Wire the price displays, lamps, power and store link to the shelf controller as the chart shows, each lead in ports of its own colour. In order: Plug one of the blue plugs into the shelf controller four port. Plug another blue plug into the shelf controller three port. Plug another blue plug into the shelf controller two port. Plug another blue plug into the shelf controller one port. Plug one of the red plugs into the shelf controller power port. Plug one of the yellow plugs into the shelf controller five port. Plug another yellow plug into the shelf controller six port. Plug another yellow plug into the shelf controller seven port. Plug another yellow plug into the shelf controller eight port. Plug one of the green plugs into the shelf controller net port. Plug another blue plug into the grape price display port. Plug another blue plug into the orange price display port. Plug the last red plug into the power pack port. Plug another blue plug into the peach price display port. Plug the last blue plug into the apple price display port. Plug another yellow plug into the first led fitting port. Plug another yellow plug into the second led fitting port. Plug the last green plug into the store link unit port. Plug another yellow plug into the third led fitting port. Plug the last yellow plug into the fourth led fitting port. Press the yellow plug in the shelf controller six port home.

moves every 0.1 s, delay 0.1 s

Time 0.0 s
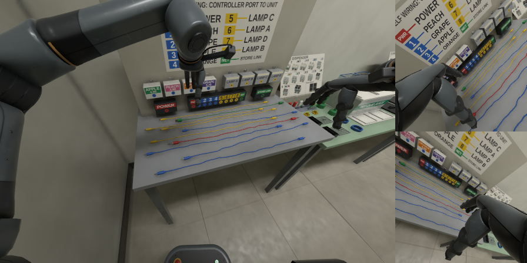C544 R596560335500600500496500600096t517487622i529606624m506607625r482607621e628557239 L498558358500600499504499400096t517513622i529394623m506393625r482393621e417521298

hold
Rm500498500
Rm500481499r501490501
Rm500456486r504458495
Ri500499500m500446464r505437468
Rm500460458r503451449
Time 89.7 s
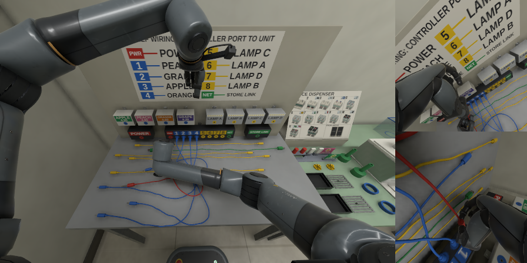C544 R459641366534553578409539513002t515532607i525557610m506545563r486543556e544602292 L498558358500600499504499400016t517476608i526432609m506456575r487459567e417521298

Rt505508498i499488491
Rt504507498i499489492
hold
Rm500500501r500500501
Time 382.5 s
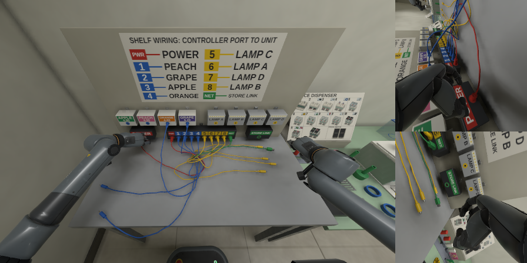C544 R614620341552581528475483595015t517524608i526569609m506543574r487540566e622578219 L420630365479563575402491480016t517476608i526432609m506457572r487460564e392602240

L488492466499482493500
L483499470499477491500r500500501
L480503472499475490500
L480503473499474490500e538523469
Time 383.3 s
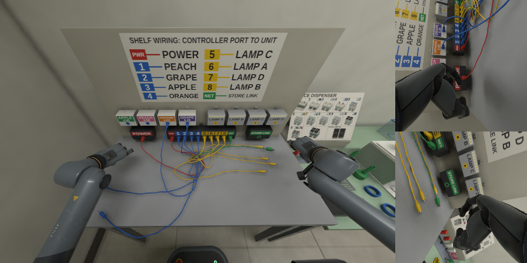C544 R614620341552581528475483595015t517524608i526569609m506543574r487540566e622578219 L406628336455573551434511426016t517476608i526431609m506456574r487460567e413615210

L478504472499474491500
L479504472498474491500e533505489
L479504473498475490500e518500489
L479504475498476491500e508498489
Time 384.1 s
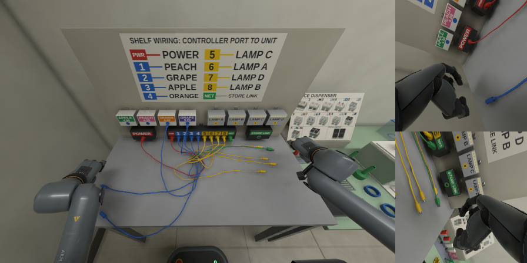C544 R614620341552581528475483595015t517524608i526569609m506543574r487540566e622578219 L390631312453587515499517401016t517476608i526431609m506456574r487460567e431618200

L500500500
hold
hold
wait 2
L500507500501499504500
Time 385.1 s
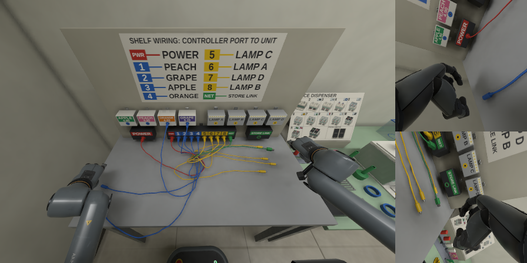C544 R614620341552581528475483595015t517524608i526569609m506543574r487540566e622578219 L388637311443581515500519402016t517476608i526431609m506456574r487460567e433616196

L501534499504500515500e517499495
L502528500503501509500e509500498
L501521500501501504500e499499499
L499513500500500502500e494499500
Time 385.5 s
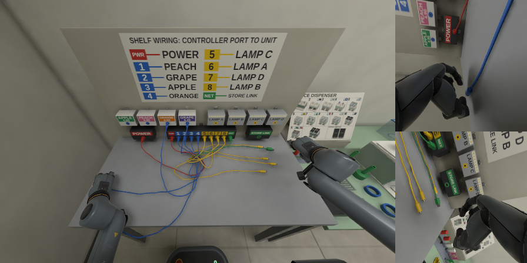C544 R614620341552581528475483595015t517524608i526569609m506543574r487540566e622578219 L389651311427565519496523403016t517476608i526431609m506456574r487460567e440616193

L499507500e493499500
Le495499499
Lt501500500
L499502500
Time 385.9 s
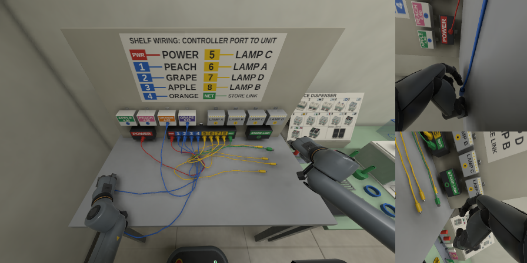C544 R614620341552581528475483595015t517524608i526569609m506543574r487540566e622578219 L389654311426564519495523403015t516476607i526431609m506456574r487460567e437615193

hold
Lt502501501
Lt503501501
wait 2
Lt502495500i500505500
Lt501495500
L499502500i499505500
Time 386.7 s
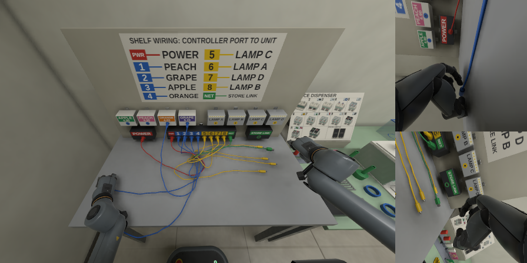C544 R614620341552581528475483595015t517524608i526569609m506543574r487540566e622578219 L388654311426564519495523403015t516476607i526432609m506456574r487460567e437615193

Li499505500
Li499505500
Lt501498501i499505500
Lt501497500i499505500
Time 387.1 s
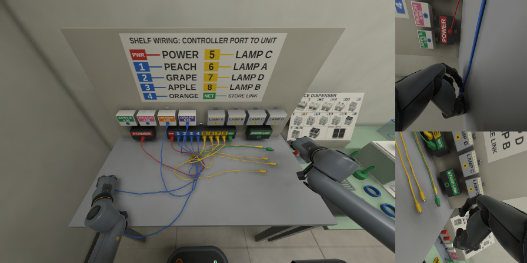C544 R614620341552581528475483595015t517524608i526569609m506543574r487540566e622578219 L389655311426564519495523403007t516471607i525439609m506456574r487460567e437615193

Lt501497500i499505500
Lt501496500i500506500
Lt501500500i500501499
Lt501493496i499507495m500500499r500500498
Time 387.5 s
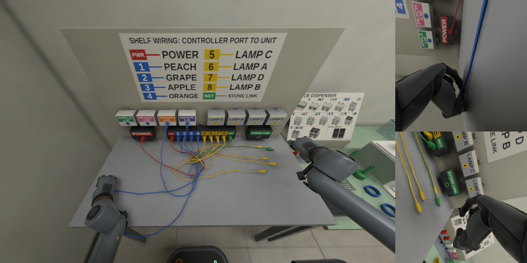C544 R614620341552581528475483595015t517524608i526569609m506543574r487540566e622578219 L389654311426564519495524403002t517468608i525443610m506456574r487460567e437615193

Lt503485492i499514490m500500497r500500497
Lt503481489i498518487r500500497
Lt504482490m500500497r500500497
L499500499t504481490i498520486m500500497r500500497
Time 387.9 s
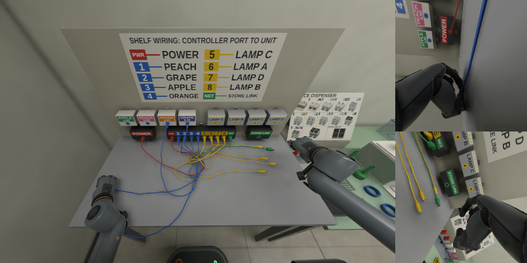C544 R614620341552581528475483595015t517524608i526569609m506543574r487540566e622578219 L389654311426564519495524403000t516467607i525444609m506456572r487460564e437615193

L499497499m500500497r500500497e492498498
L499493499m500500497r500500497e489497497
L499489500t505485492i499517488m500500497r500500497
L500491500t504489495i499513491m500500497
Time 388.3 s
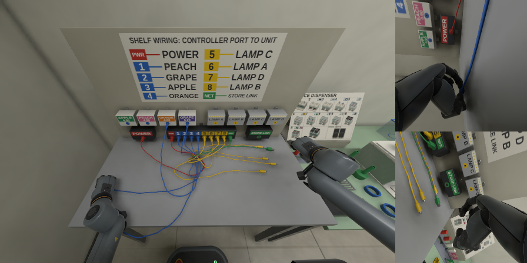C544 R614620341552581528475483595015t517524608i526569609m506543574r487540566e622578219 L388653311426564519495523403000t515466607i525444610m506456568r487460560e435614192

L501496500t503492497i499510494m500500497r500499497
Lm500500497r500499498
Lm500499498r500499499
hold
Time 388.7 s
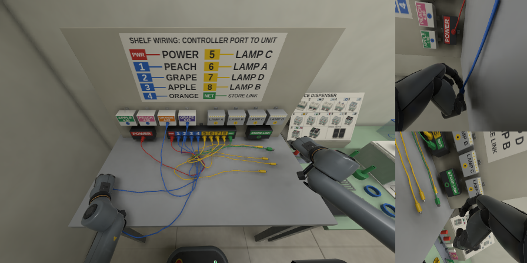C544 R614620341552581528475483595015t517524608i526569609m506543574r487540566e622578219 L389650311426564519495523403000t516467607i525444610m506456564r487459557e434614192

Lr500498500
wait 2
L500494504
L500486509
L500477516
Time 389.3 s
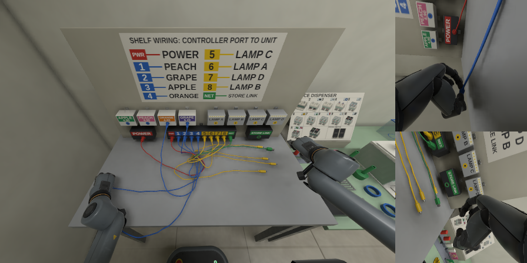C544 R614620341552581528475483595015t517524608i526569609m506543574r487540566e622578219 L389649312426564519495523403001t516467607i525444610m506455563r486457557e433614193

L501469522499501500500
L504469523498504502500
L508472523496506503500
L512475521493509505500
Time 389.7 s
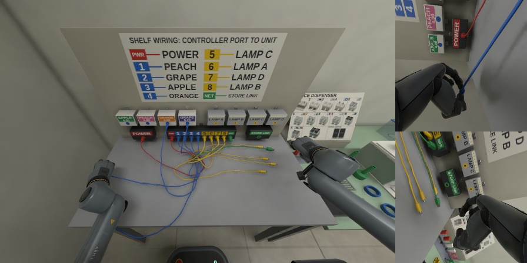C544 R614620341552581528475483595015t517524608i526569609m506543574r487540566e622578219 L389636322425563521491521403000t516467607i525444610m506455563r486457557e426616200

L517479519491513507500e466493520
L521483518489517509500
L523486517488519509500t504489495i499512492
L525487517488520509500t504487494i499514490
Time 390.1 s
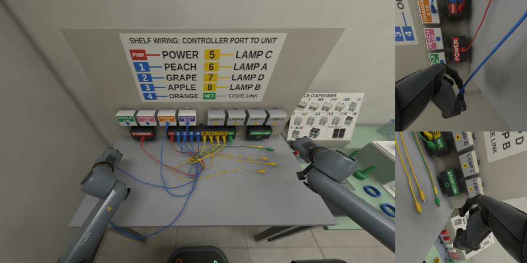C544 R614620341552581528475483595015t517524608i526569609m506543574r487540566e622578219 L397627331424558528468504405000t516467607i525445609m506455563r486457557e411614209

L525487517489521508500t504485493i499515489
L525487517490522506500t505483491i499517487
L526487517492523504500t505481490i499518486
L526486517494523502500t505480490i499519485
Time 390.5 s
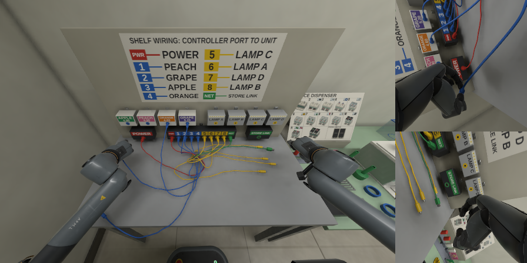C544 R614620341552581528475483595015t517524608i526569609m506543574r487540566e622578219 L407622339428555541443486419000t516467607i525445609m506455563r486457557e397607220

L525485518496524500500
L526485519498525497500
L526485519499525495500
L524486520499524493500
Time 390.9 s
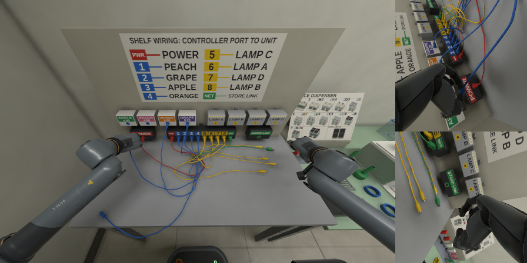C544 R614620341552581528475483595015t517524608i526569609m506543574r487540566e622578219 L419616348446558561418481446000t516467607i525444609m506455563r486457557e387597230

L521489522500521493500
L516493524501517494500
L511499525500513495500
L506505526500507496500
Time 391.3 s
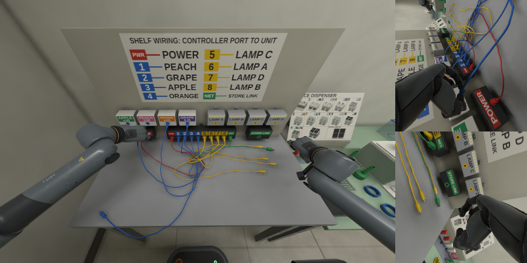C544 R614620341552581528475483595015t517524608i526569609m506543574r487540566e622578219 L430611358473561574404488474000t516467607i525444609m506455563r486457557e380587240

L502508526500503498500
L501508520
L501506513
L500503506t505482491i499518486
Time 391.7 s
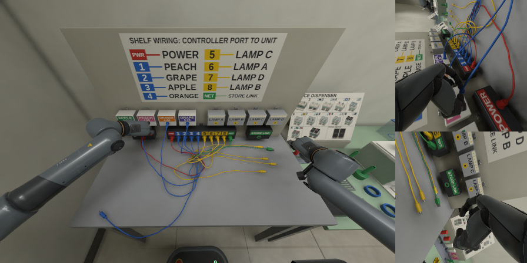C544 R614620341552581528475483595015t517524608i526569609m506543574r487540566e622578219 L432615369480562576402491482000t516467607i525444610m506455563r486457557e382586249

Lt504486493i499515489m500499499r500500499
L500500499t504491496i499511493
Li499510493
Lt503491496
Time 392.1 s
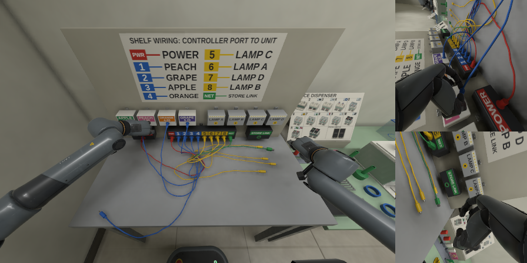C544 R614620341552581528475483595015t517524608i526569609m506543574r487540566e622578219 L432615370480562576402491482001t517467608i525444610m506454563r486457556e382587250

hold
hold
L500498504498503500500
L500497507497506499500
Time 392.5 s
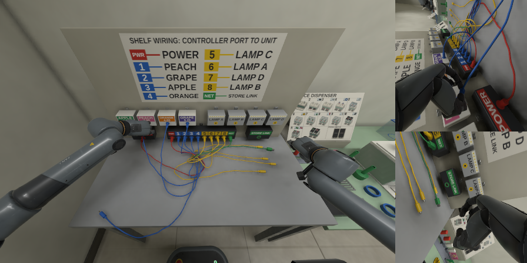C544 R614620341552581528475483595015t517524608i526569609m506543574r487540566e622578219 L432615370481562576402491482001t517467608i525444610m506454562r486457556e382587250

L500497507t503490496i499511492m500501501r500500501
L500499506499501500500t502491496i499510493
L500500505
L500499505
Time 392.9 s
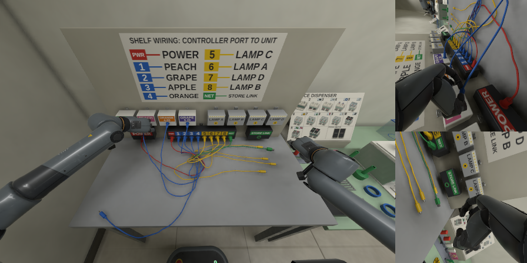C544 R614620341552581528475483595015t517524608i526569609m506543574r487540566e622578219 L432615373485564575401492487001t517467607i525444609m506455563r486457556e382584254

L500499504
L500501504
hold
Lt503489496i499512492
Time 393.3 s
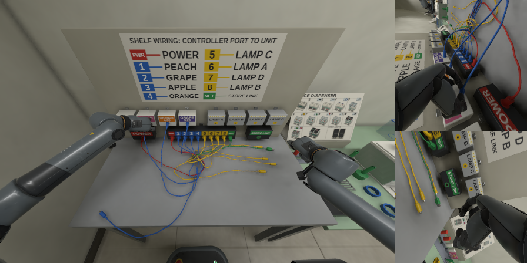C544 R614620341552581528475483595015t517524608i526569609m506543574r487540566e622578219 L432615375485565575401492487001t517467607i525445609m506455563r486457557e383584256

R500500501 Lt503487494i499514490
Lt504485493i499515489
Lt504482491i499517487
Lt504481490i499518486
Lt504480490i498519485
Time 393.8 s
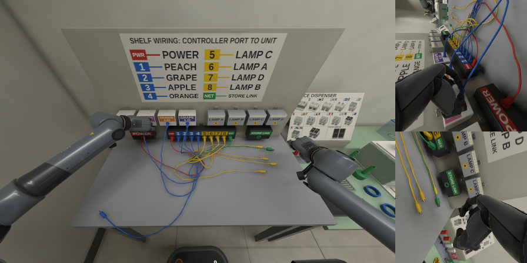C544 R614620341552581528475483595015t517524608i526569609m506543574r487540566e622578219 L432615375485564575401492487001t517467607i525445609m506455563r486457557e383584256

hold
L500500502
L500500503
L501500505
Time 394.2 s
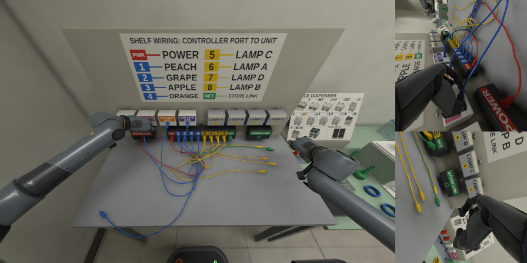C544 R614620341552581528475483595015t517524608i526569609m506543574r487540566e622578219 L432615375485564575401492487001t517467607i525445609m506455563r486457557e383584256

L500500508
L499500510
L499500510
L499499511
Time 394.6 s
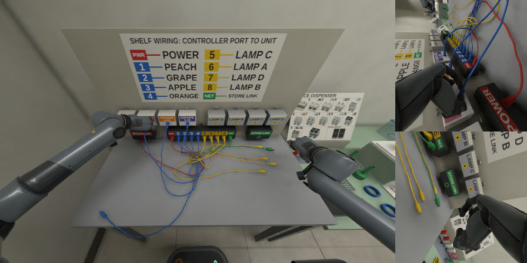C544 R614620341552581528475483595015t517524608i526569609m506543574r487540566e622578220 L432615377485565575401492487001t516467607i525445609m506455563r486457557e384584258

L499499510
L498500509
hold
hold
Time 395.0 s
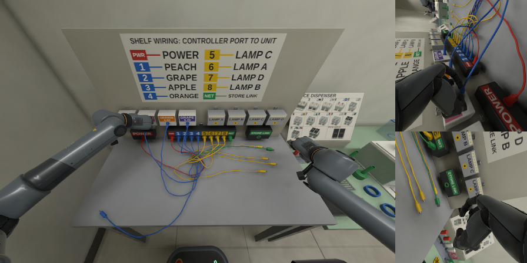C544 R614620341552581528475483595015t517524608i526569609m506543574r487540566e622578220 L432615379485565575401492487001t517468607i525445609m506455563r486457557e384584260

hold
hold
L499500503
L500500500
L501501498
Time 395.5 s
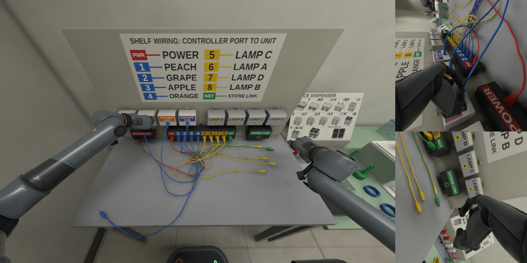C544 R614620341552581528475483595015t517524608i526569609m506543574r487540566e622578220 L432615378485565575401492487001t517468608i525445609m506455563r486457557e384584259

L501501497
hold
L500500498
R499500500
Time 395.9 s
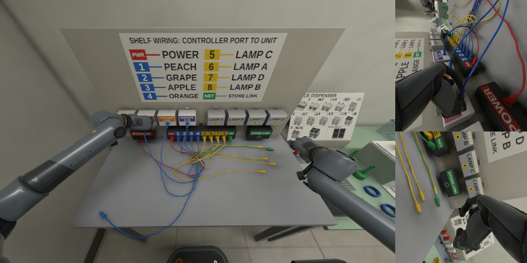C544 R614620341552581528475483595015t517524608i526569609m506543574r487540566e622578219 L432615377484564575401492487001t516467608i525445609m506455563r486457557e384584258

hold
hold
hold
L500500499t503489495i499510494
Lt500501500i500501500
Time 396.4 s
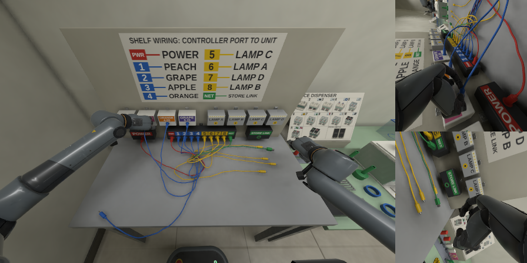C544 R613620341552581528475483595015t517524608i526569609m506543574r487540566e622579219 L432615377485564575401492487001t516467608i525445609m506455563r486457557e384584258

L500500500i500499500
R501499499 L501500500t500502500i500498500
L501497498t500502500i500498499
R500500500 L502494494t500503500i500497500
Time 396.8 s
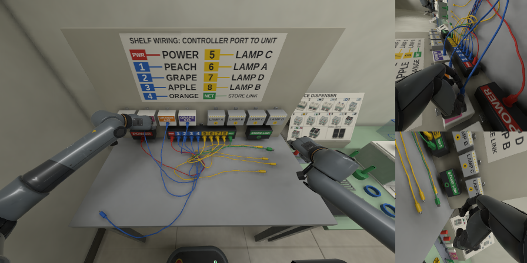C544 R614620341552581528475483595015t517524608i526569609m506543574r487540566e622578219 L432615378485564575401492487003t515469608i525443609m506455563r486457557e384584258

L503488490t501508500i501490500m500501504r500502504
L505483485t501508501i501489500m500501507r500503506
L505476477t501504500m500501507r500502507
L503472470499499500500m500500506r500501505
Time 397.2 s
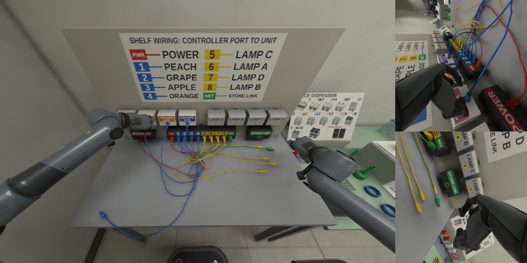C544 R614620341552581528475483595015t517524608i526569609m506543574r487540566e622578219 L434608372485564575401492487016t516477608i526433609m506457569r487459561e382582255

L499478466496496498500m500500504r500500504e488487477
L495488465493492496500m500499503e491492475
L490502468488487493500
L486513473485483491500m500500501
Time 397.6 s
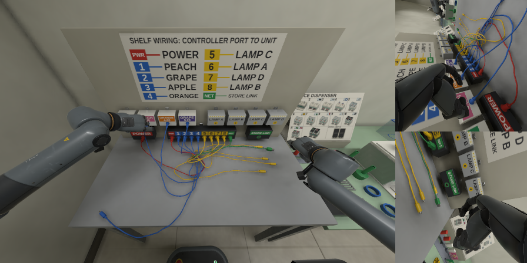C544 R614620341552581528475483595015t517524608i526569609m506543574r487540566e622578219 L433600357481570569402495479017t517477608i526431609m506456574r487460566e377577246

L484518476484481490500
L483519476484481490500
L484519475484481491500
L483519474486481492500
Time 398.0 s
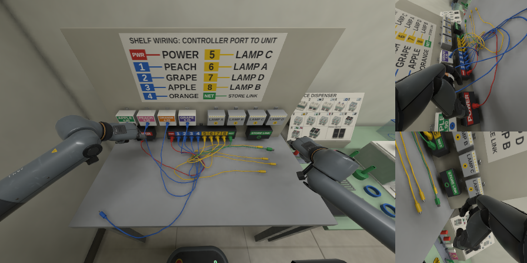C544 R614620341552581528475483595015t517524608i526569609m506543574r487540566e622578219 L426609344478587543412502452016t517477608i526431609m506456575r487460566e376577236

L482520473489481493500
L482522471493480494500
L482524469497480496500
L481525468500479498500e516520453
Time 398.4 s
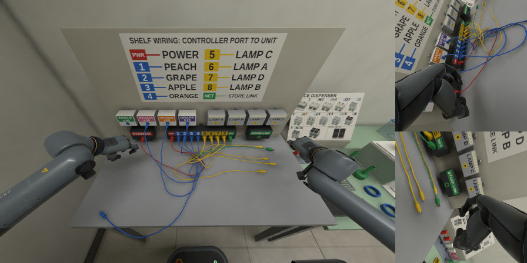C544 R614620341552581528475483595015t517524608i526569609m506543574r487540566e622578219 L418619331478595524431502428016t517477608i526431609m506456575r487460566e377579224

L480526466504479501500e526525446
L479527464508478503500
L479527463510478504500
L480526464511479505500
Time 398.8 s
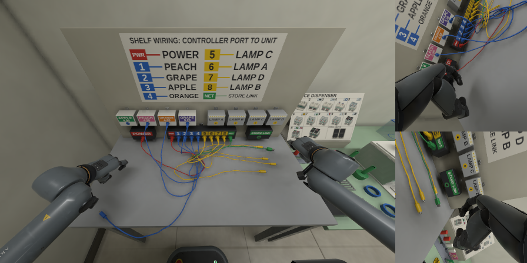C544 R614620341552581528475483595015t517524608i526569609m506543574r487540566e622578219 L409630315470593522458508409016t517477608i526431609m506456575r487460566e389589200

L485521472509483506500
L491514482506489505500
L496508493503495502500
hold
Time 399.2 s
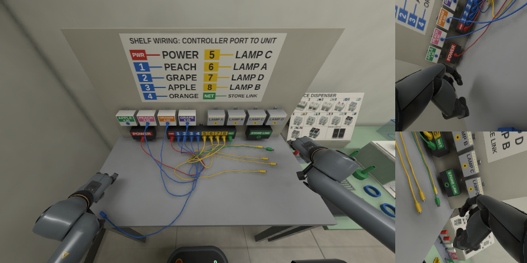C544 R614620341552581528475483595015t517524608i526569609m506543574r487540566e622578219 L402638304458588524478516404016t517477608i526431609m506456575r487460566e412597182

hold
L500500500
hold
hold
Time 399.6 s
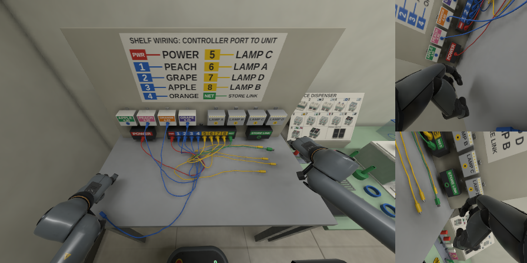C544 R614620341552581528475483595015t517524608i526569609m506543574r487540566e622578219 L402638304458587524479517404016t517477608i526431609m506456575r487460566e414598181

hold
hold
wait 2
Le485490501
Le470478503
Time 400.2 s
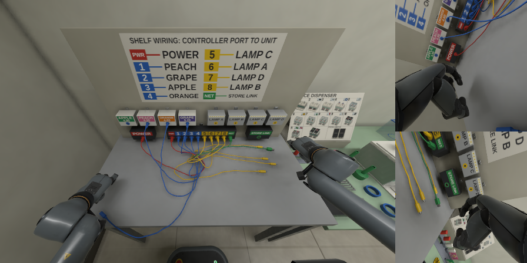C544 R614620341552581528475483595015t517524608i526569609m506543574r487540566e622578219 L402638304458587524478517404016t517477608i526431609m506456575r487460566e414598181

L499501499e466473505
Le467471508
Le469471511
Le471470513
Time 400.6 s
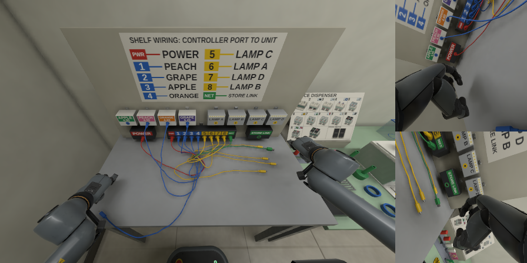C544 R614620341552581528475483595015t517524608i526569609m506543574r487540566e622578219 L402638303458587524479517404016t517477608i526431609m506456575r487460566e400586183

Le473470515
Le475469517
Le476467520
L500501500e478467522
